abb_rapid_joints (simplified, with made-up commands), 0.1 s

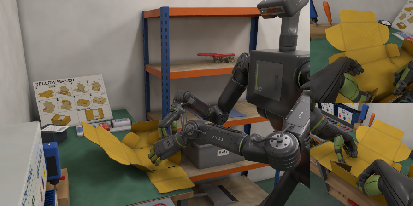R joints 15 22 -13 116 34 -81 22, 467 -141 60, -3 31 -95, 98 18 3, 0, tips 16 40 125, 21 52 126, 5 51 124, -12 48 121, -28 49 109. L joints 55 24 -73 90 42 -45 81, 531 -60 52, -10 -64 -76, -99 4 9, 54, tips 14 -8 125, 21 -76 125, 4 -77 125, -12 -79 122, -27 -80 109. Torso joints 456. Base. Camera 820 932 556, -25 -93 -27, -96 26 -3
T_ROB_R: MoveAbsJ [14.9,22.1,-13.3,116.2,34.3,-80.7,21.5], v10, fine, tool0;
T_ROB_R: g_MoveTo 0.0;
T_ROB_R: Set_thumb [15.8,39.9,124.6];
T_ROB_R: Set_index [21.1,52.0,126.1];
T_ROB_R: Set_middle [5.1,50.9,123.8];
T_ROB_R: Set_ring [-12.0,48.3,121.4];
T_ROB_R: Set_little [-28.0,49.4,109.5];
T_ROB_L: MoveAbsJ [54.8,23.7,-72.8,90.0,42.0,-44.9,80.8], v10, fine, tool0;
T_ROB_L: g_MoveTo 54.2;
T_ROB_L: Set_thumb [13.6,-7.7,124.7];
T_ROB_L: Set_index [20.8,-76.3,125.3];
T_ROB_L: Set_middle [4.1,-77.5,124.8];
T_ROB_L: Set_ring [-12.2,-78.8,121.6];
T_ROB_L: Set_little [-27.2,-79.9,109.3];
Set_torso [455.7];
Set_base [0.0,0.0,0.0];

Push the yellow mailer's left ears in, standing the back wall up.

T_ROB_R: MoveAbsJ [15.0,22.1,-13.4,116.1,34.2,-80.9,21.6], v10, fine, tool0;
T_ROB_R: Set_thumb [21.1,83.3,98.1];
T_ROB_R: Set_index [18.2,25.0,112.4];
T_ROB_R: Set_middle [5.1,44.0,120.4];
T_ROB_R: Set_ring [-11.1,41.9,118.0];
T_ROB_R: Set_little [-27.9,49.3,109.5];
T_ROB_L: MoveAbsJ [55.1,22.5,-73.1,89.8,43.8,-46.2,80.4], v150, fine, tool0;
T_ROB_L: g_MoveTo 0.2;
T_ROB_L: Set_thumb [18.1,-52.0,113.6];
T_ROB_L: Set_index [20.3,-55.0,120.3];
T_ROB_L: Set_middle [4.1,-66.3,121.8];
T_ROB_L: Set_ring [-12.2,-78.3,121.6];
T_ROB_L: Set_little [-27.2,-80.2,109.3];
